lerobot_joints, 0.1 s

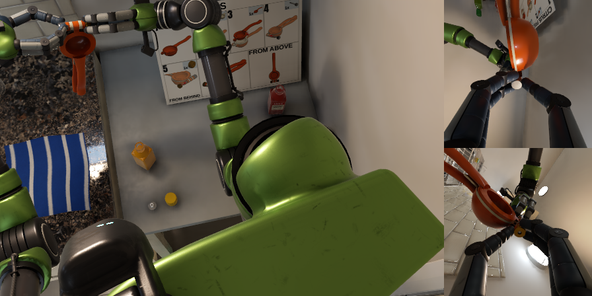R joints 22 17 100 66 -78 -99, 633 -195 482, 30 92 27, -69 1 73, 8, tips 0 -13 144, 12 11 146, -12 14 146. L joints -13 36 84 59 -63 -150, 651 -138 501, -25 -93 -26, 96 -26 3, 5, tips 0 13 144, 12 -7 146, -12 -11 146. Torso joints 819. Base. Camera 8 -57 1347, 26 -20 -94, -61 -79 0
{"right_j1.pos": 22.2, "right_j2.pos": 17.0, "right_j3.pos": 100.1, "right_j4.pos": 66.0, "right_j5.pos": -78.3, "right_j6.pos": -98.6, "right_grip.pos": 7, "right_thumb_x.pos": 0.0, "right_thumb_y.pos": -13.3, "right_thumb_z.pos": 144.5, "right_index_x.pos": 11.5, "right_index_y.pos": 10.8, "right_index_z.pos": 145.8, "right_middle_x.pos": -11.5, "right_middle_y.pos": 13.7, "right_middle_z.pos": 146.1, "left_j1.pos": -13.2, "left_j2.pos": 36.2, "left_j3.pos": 83.5, "left_j4.pos": 58.8, "left_j5.pos": -63.0, "left_j6.pos": -150.0, "left_grip.pos": 4, "left_thumb_x.pos": 0.0, "left_thumb_y.pos": 12.9, "left_thumb_z.pos": 144.4, "left_index_x.pos": 11.5, "left_index_y.pos": -7.3, "left_index_z.pos": 146.0, "left_middle_x.pos": -11.5, "left_middle_y.pos": -11.0, "left_middle_z.pos": 146.0, "t1.pos": 819.2, "forward.pos": 0.0, "left.pos": 0.0, "turn_left.pos": 0.0}

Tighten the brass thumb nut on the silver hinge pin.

{"right_j1.pos": 22.2, "right_j2.pos": 16.9, "right_j3.pos": 100.1, "right_j4.pos": 66.1, "right_j5.pos": -78.4, "right_j6.pos": -98.6, "right_grip.pos": 7, "right_thumb_x.pos": 0.0, "right_thumb_y.pos": -14.3, "right_thumb_z.pos": 144.5, "right_index_x.pos": 11.5, "right_index_y.pos": 11.8, "right_index_z.pos": 145.8, "right_middle_x.pos": -11.5, "right_middle_y.pos": 14.7, "right_middle_z.pos": 146.1, "left_j1.pos": -13.2, "left_j2.pos": 36.1, "left_j3.pos": 83.9, "left_j4.pos": 58.8, "left_j5.pos": -63.0, "left_j6.pos": -149.9, "left_grip.pos": 0, "left_thumb_x.pos": 0.0, "left_thumb_y.pos": -5.7, "left_thumb_z.pos": 135.6, "left_index_x.pos": 11.5, "left_index_y.pos": 5.6, "left_index_z.pos": 140.1, "left_middle_x.pos": -11.5, "left_middle_y.pos": 8.9, "left_middle_z.pos": 136.1, "t1.pos": 819.3, "forward.pos": 0.0, "left.pos": 0.0, "turn_left.pos": 0.0}
